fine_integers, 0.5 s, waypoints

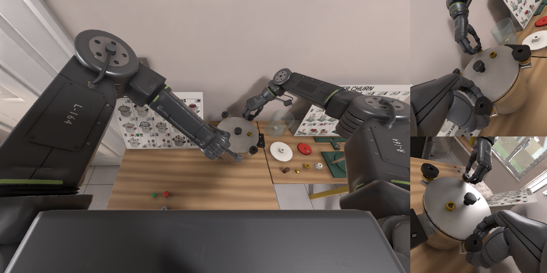R 559 -223 165, 0 0 -100, -24 97 0, 31, tips 13 18 104, 20 61 105, 6 61 105, -8 34 55, -18 33 50. L 394 -76 164, 0 0 -100, -93 37 0, 27, tips 11 -20 104, 20 -60 105, 5 -60 104, -8 -34 53, -18 -33 47. Base. Head 0 58. Camera 125 0 680, 53 0 -85, 0 -100 0
55905,-22319,16451,-3842,31144,36,3102,1257,1754,10445,1992,6118,10516,568,6115,10510,-811,3353,5541,-1825,3305,4999,39366,-7582,16389,17620,-25945,33,2727,1140,-1986,10375,1962,-5973,10465,508,-5973,10401,-815,-3399,5285,-1752,-3312,4724,0,0,0,-14,10121

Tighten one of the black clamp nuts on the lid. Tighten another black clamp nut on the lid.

55791,-22535,16441,8916,30093,-200,1075,1358,3493,10031,1892,5248,10317,468,5220,10218,-811,3352,5241,-1725,3305,4800,39397,-7651,16323,5826,-30891,-18,1042,1369,-3401,10058,1882,-5232,10356,505,-5295,10270,-811,-3392,4992,-1754,-3320,4432,5,1,1,-12,10120
